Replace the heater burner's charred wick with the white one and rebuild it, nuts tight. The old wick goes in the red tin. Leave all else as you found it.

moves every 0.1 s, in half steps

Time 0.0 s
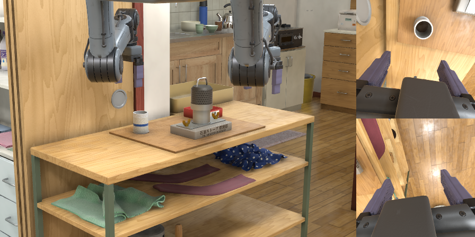C514 R562587684500600500570500429094e541555599 L458594742500600500570500429094e448563655

hold
R500496500 L500496500
R500482500e500482500 L500482500e500482500
R500466500e500464500 L500466500e500464500
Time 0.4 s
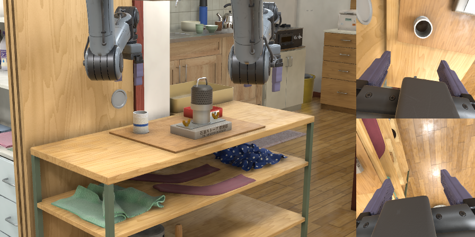C514 R562584684500600500570500429094e542554599 L458591742500600500570500429094e449562655

R501454502e500456500 L501452502e500456500
R500500500e499494498 L500500500e499494498
Re500518500 Le499518498
hold
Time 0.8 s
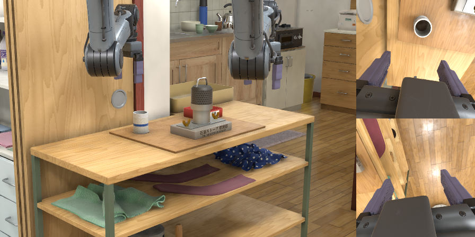C514 R562583684500600500570500429094e541551599 L458590741500600500570500429094e449559655

hold
hold
R498502497500502500460 L502504499
R491506479500508500460 L515520493
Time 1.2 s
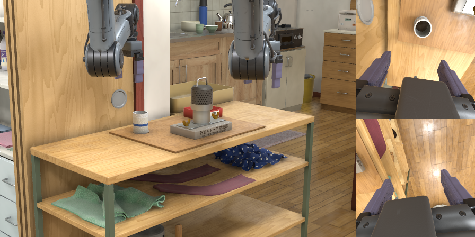C514 R561583684500600500569500428094e541551599 L458590742500600500570500429094e449559655

R483512463500516500460 L531538489
R475518443500526500500 L546558482
R468522428500532500460 L557570477
R465524420500536500460 L563572464
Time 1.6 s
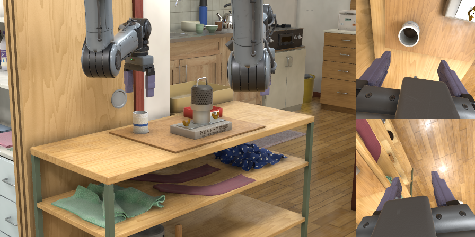C514 R555587670500600501553500415054e540556587 L469603737500600500570500429094e447559651

R465524420498536501464 L562562448
R465524420498536501500 L553542427
R463524421500536500500 L542520413
R462526420500536500500 L530502402
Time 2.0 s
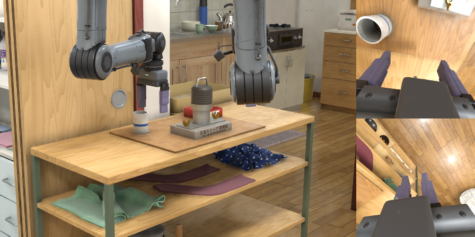C514 R547592653500600500527500404024e539559568 L480611721500600500570500429094e442559641

R462524420500536500500 L523488399
R463524421500536500500 L520482399
R466524422498536501500 L517482398
R466524422498534501500 L517484398
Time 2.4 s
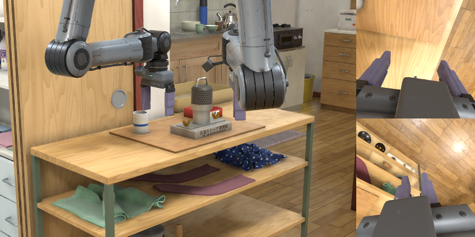C514 R540598635500600500500500400024e541558549 L484607698500600500570500429094e429555628

R465522427500532500500 L518484400
R473518444500526500500 L520482402
R484512460500520500500 L520482402
R492506481 L520482402
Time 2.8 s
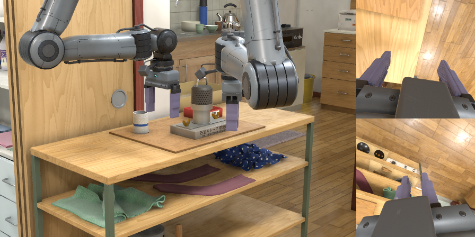C514 R535601624501600500482500402024e544554536 L488604676500600500570500429094e412549629

R497502495 L520482399
L520482402
L517484408
L514488426
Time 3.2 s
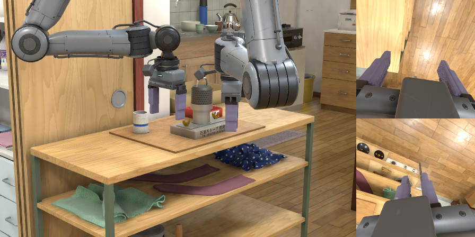C514 R534601624500600500482500402024e544554535 L492600654500600500570500429094e402547645

L511492450
L506496477
L503500493
hold
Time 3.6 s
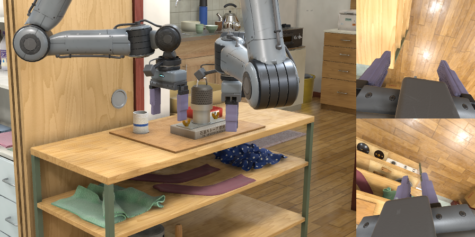C514 R534601624500600500482500402024e544554535 L493599649500600500570500429094e402547650

hold
R500498500 L501498502
R500490500e494492499 L501490502e499490498
R500474500e493474497 L500474500e499474498
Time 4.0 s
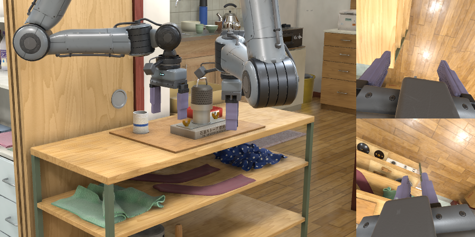C514 R534599624500600500482500402024e543553535 L493597650500600500570500429094e402547649

R500460500e497462499 L500460500e499460498
R500452500e503458501 L500452500e500458500
R500450500e506460501 L501450502e500460500
R500456500e503460501 L500456500e500460500
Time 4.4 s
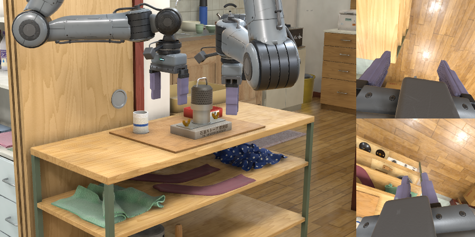C514 R534589624500600500482500402024e544544535 L493587650500600500570500429094e402538649

R500462500e497460499 L500462500e500458500
R500472500e494458499 L500472500e498458501
Re494476499
R500498500
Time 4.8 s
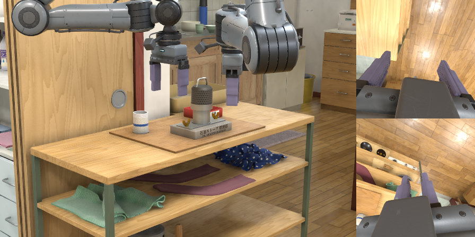C514 R534584624500600500482500402024e543537535 L493582650500600500570500429094e402530649

hold
hold
hold
hold
B502499503
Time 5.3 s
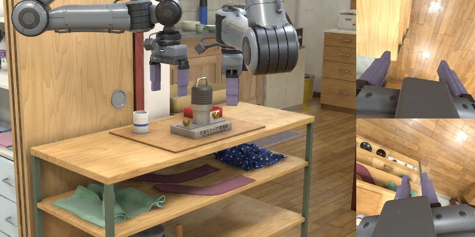C514 R534584624500600500482500402024e543537535 L493582650500600500570500429094e402531649

B506496509
B511493516
B516491523
B520489530
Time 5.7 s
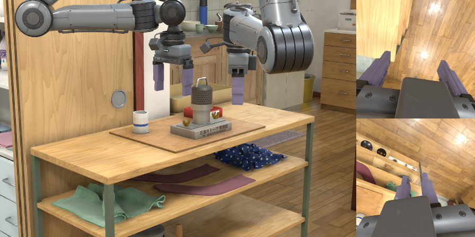C514 R539584628500600500488500401024e551537539 L496582652500600500574500433094e405531647

B524486536
B528484541
B532482547
B535480553
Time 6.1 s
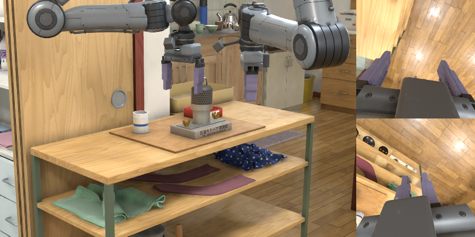C514 R549584640501600500501500400024e571537552 L503582657500600500582500443094e413531641

B539479558
B543477562
B546475566
B548474570
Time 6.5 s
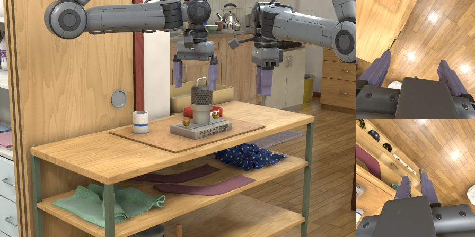C514 R561584659501600500521500402024e599537576 L513582667500600500592500460094e427531634

B550474574
B552473577
B554472579
B556471581
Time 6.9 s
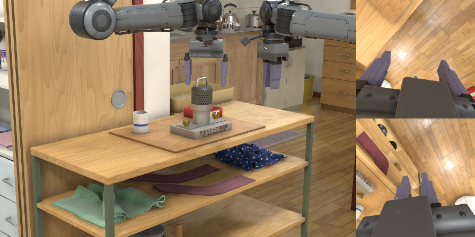C514 R569584685501600500543500410024e626537613 L521582681500600500599500483094e445531628

B557470583
B557470583
L498500500 B557470583
B558470584
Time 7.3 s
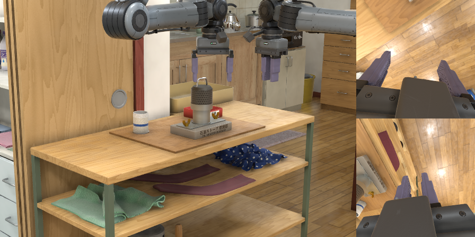C514 R572584714500600500565500424024e645537659 L526582698500600500600500509094e466531628

B557471583
B556471581
B555472579
B553472577
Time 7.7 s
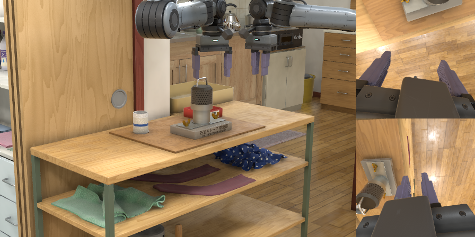C514 R567584742500600500582500442024e651537707 L526582716500600500594500533094e486530633

B551473574
B548474571
B546476567
B543477563
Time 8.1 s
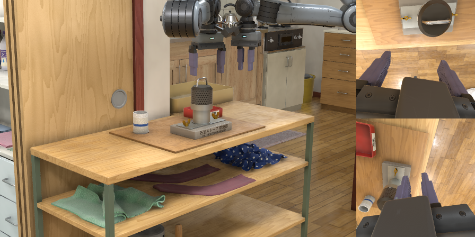C514 R557584765500600500592500461024e647537749 L523582730500600500585500553094e502531641

B540478558
B536480553
B532482548
B528484542
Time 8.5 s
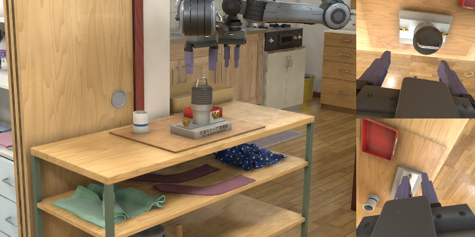C514 R547584780500600500597500476024e637537780 L518582740500600500576500565094e512531649

B524486536
B520489530
B516491524
B512493517
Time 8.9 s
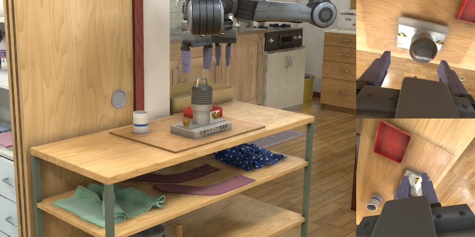C514 R540584788500600500599500484024e629537797 L515582746500600500570500572094e518531655

B507495511
hold
hold
hold
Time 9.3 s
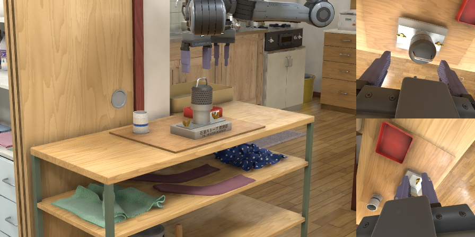C514 R540584788500600500599500486024e628537800 L515582746500600500569500573094e519531656

hold
hold
hold
L515506505
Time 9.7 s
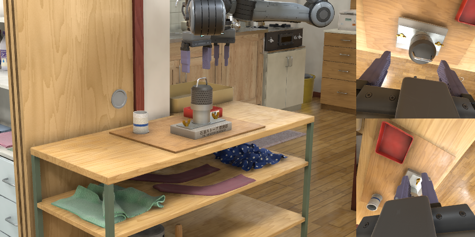C514 R539584788500600500599500486024e628537800 L515582746500600500569500573094e519531656

L528516511
L525538511
L516560507
L507570503
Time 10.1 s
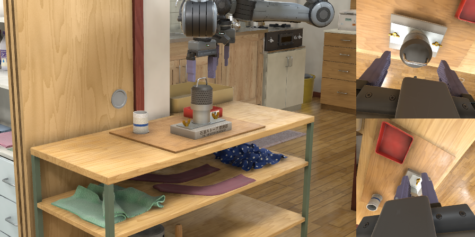C514 R539584789500600500599500486024e628537800 L520592748500600500569500573094e514532658

L503568501
L500554500
L500536500
L500518500
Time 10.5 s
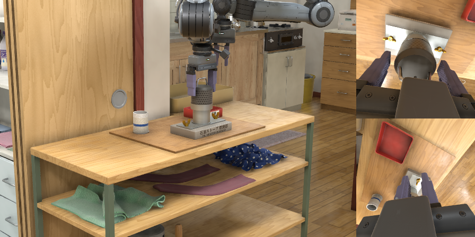C514 R539584789500600500599500486024e628537800 L520603748500600500569500573094e512533659

hold
hold
L500500500500500500460
L500500500500500500460
L500500500500500500460
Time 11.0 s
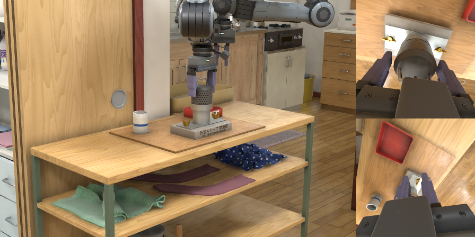C514 R539584789500600500599500486024e628537800 L520603748500600500569500573082e512533660

L500500500500500500460
L500500500500500500460
L500500500500500500490
L500500500500500500490
L500500500500500500490
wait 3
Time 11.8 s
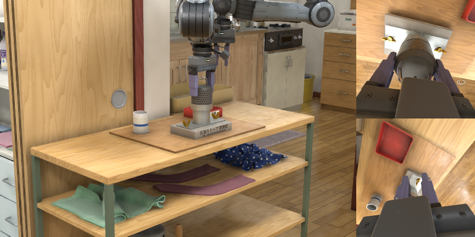C514 R539584789500600500599500486024e628537800 L520603748500600500569500573073e511533660

hold
hold
L500478500
L498458504
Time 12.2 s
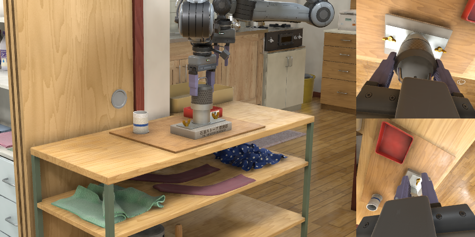C514 R540584789500600500599500486024e628537800 L520601748500600500569500573073e512533659

L478454522500504500500
L459462544500508500500
L443480560500508500500
L435498567500510500500
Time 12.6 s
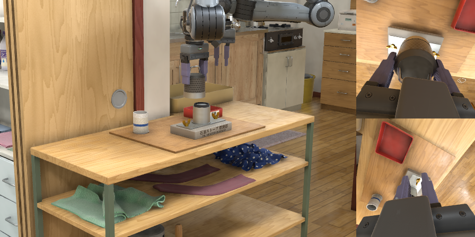C514 R540584789500600500599500486024e628537800 L512594757500600500572500569073e520536667

L434518565500514500500
R498502497 L442534558501518502500
R496516481500502500500 L459550541501524502500
R493532465500504500500 L476560522500530500500
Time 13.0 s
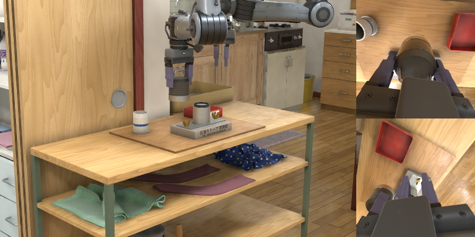C514 R539585787500600501599500485024e627537800 L500601769500600500581500559073e521540681

R489550446500506500500 L491570508500534500500
R485562432500508500500 L498574501501532502500
R484568426498510501500 L499560498500526500500
R484568426498510501500 L499542498500520500500
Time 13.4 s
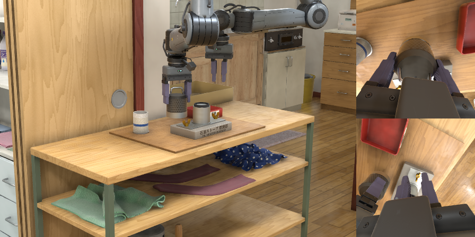C514 R536598773500600500598500479024e622539799 L499616770500600500592500539073e515541684

R487572436500508500500 L502528499
R487574447500506500500 L499524498500504500500
R492564467498504501500 L500522500
R499548487 L501520502
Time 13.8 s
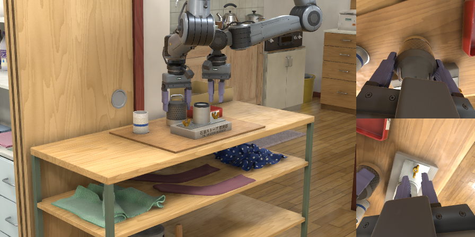C514 R533614762500600500597500474024e616541792 L499623770500600499594500533073e513541685

R502526499
L498502501
hold
hold
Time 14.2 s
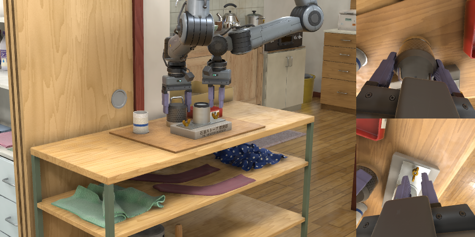C514 R534617762500600500597500474024e616541790 L499624770500600500594500533073e512541686

L500500500500500500519
hold
hold
hold
hold
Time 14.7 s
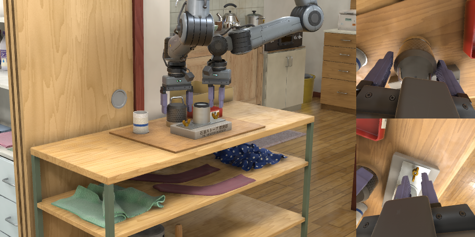C514 R534617762500600500597500474024e616541790 L499624770500600500594500534091e513541685

hold
L500496500
L500478500
L500452500
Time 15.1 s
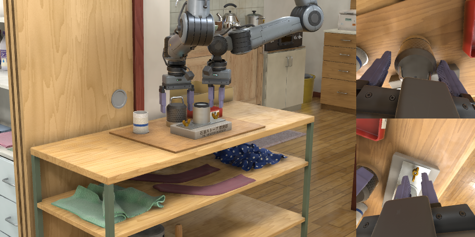C514 R534617762500600500597500474024e616541790 L499622770500600500594500534092e513541685

L500426500
R500500500500502500500 L500416496500502500460
R500500500500508500500 L491440477500514500460
R499502498500514500500 L482474459500526500460
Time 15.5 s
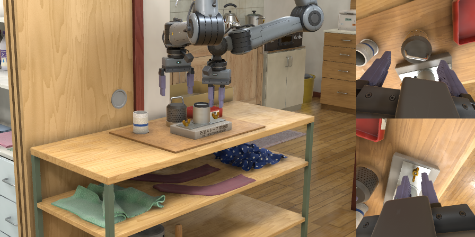C514 R534617762500600500596500472024e616541790 L498607768500600500596500529092e520541682

R499504498500522500500 L476494449500534500500
R499504498500528500500 L476500449500536500460
R500504500502532499500 L478502448498536501460
R500504500502532499500 L481502446498534501467
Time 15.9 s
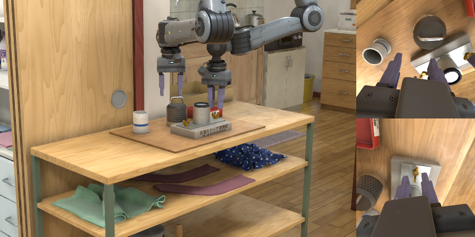C514 R533618761500600500588500453024e615541788 L493606757500600500600500503052e525539675

R498502501501532502500 L487504447500534500500
R500504500500532500500 L497504453500536500500
R500508500500530500500 L507506454500536500500
R497514499500524500500 L514506454500534500500
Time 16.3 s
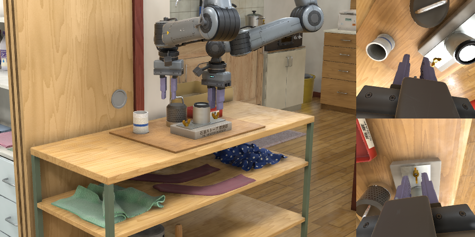C514 R533619762500600500575500433024e615541784 L492607746500600500597500476024e528536668

R500526500500514500500 L525508457500534500500
R500532500500506500476 L534510459500536500500
R502522499 L537512461500536500500e438476444
L535516465500534500500e425474449
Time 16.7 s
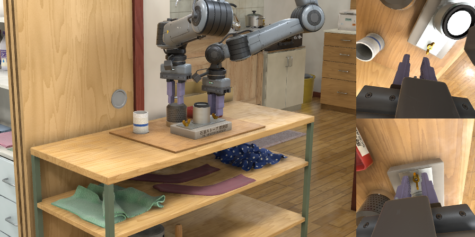C514 R533625761500600500570500428024e614541780 L499609736500600500587500451024e520531656

R498500501 L526524473500534500500e423476465
L519530481500532500500e427482483
L511530491500526500500e444490496
Re501500509 L504526495502518499500e464496503
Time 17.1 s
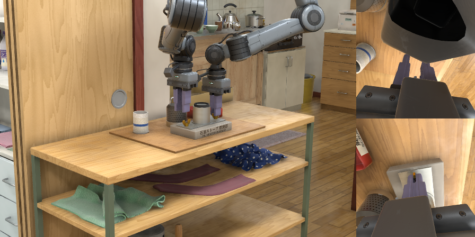C514 R533625761500600500570500429003e614541780 L503615732499600500573500432024e504527651

L502514499501510497500e481500504
Le495502503
L499500503
hold
